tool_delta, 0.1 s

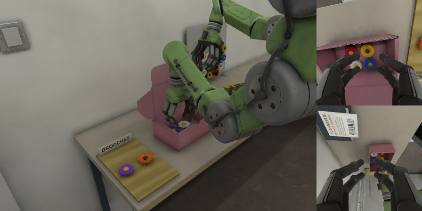R 163 299 948, -37 87 -31, 64 0 -77, 23, tips 18 -19 146, 18 20 146, -18 20 146, -18 -20 146. L 47 436 740, 1 100 8, -87 5 -49, 44, tips 19 30 146, 18 -30 147, -18 -30 147, -18 29 147. Base. Camera 516, -4 45 89, 100 8 0

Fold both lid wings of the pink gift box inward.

R500500500500500500501t500500500i500500500m500500500r500500500 L499525462507493529490t500494500i500505499m500506500r500494500 B500500500
